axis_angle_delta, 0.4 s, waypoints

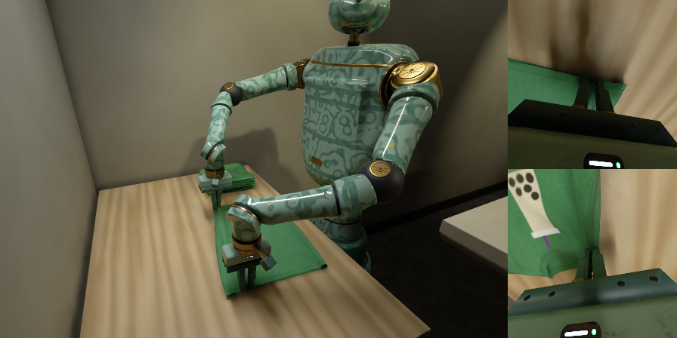R 491 -115 37, 1 1 -100, 100 -7 1, 4. L 533 241 15, 1 -1 -100, 100 -7 1, 13. Base. Camera 741 714 560, -40 -82 -40, -90 43 0

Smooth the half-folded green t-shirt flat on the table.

right position: 0.0 0.0 0.0; gripper: 0.0
left position: -0.6 0.1 -0.3; rotation: 0.44 0.46 -0.77 0.6; gripper: 0.5
base: 0.0 0.0 0.0
